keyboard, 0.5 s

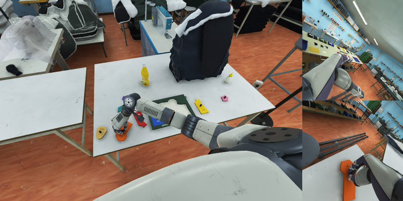R -168 686 307, 0 100 0, -79 0 -61, 2, tips 16 38 124, 24 54 125, 6 55 125, -10 40 61, -21 39 56. L -659 76 -186, -98 15 -9, -7 12 99, 96, tips 15 12 123, 21 -106 124, 4 -106 125, -13 -107 122, -28 -104 102. Head -24 52. Camera 711, 0 79 61, 100 0 0

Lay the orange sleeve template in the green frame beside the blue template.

R> a1 r41 x2 thumb 0 1 -1 ring 0 1 -4 little -1 1 -3
